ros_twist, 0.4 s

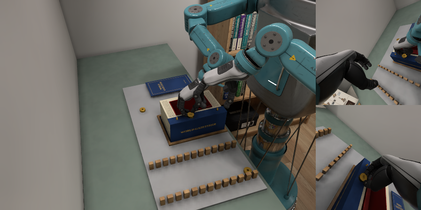R 479 47 127, -1 0 -100, 99 -16 -1, 7, tips 10 36 122, 23 63 124, 6 53 122. L 482 228 311, 0 0 -100, -90 43 0, 46, tips 15 -16 124, 24 -77 125, 7 -77 125. Base. Camera 756 699 748, -18 -75 -64, -96 28 -5

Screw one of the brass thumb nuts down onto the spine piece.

right_twist: {linear: {x: -0.001, y: 0.000, z: 0.000}, angular: {x: 0.00, y: 0.00, z: -0.77}}
right_gripper: {position: 0.000}
right_thumb: {thumb_x: -0.011, thumb_y: 0.005, thumb_z: -0.001}
right_index: {index_x: 0.001, index_y: -0.003, index_z: -0.001}
right_middle: {middle_x: 0.000, middle_y: -0.009, middle_z: -0.004}
left_twist: {linear: {x: 0.000, y: 0.000, z: 0.000}, angular: {x: 0.00, y: 0.00, z: 0.00}}
left_gripper: {position: 0.046}
left_thumb: {thumb_x: 0.000, thumb_y: 0.000, thumb_z: 0.000}
left_index: {index_x: 0.000, index_y: 0.000, index_z: 0.000}
left_middle: {middle_x: 0.000, middle_y: 0.000, middle_z: 0.000}
cmd_vel: {linear: {x: 0.000, y: 0.000}, angular: {z: 0.000}}
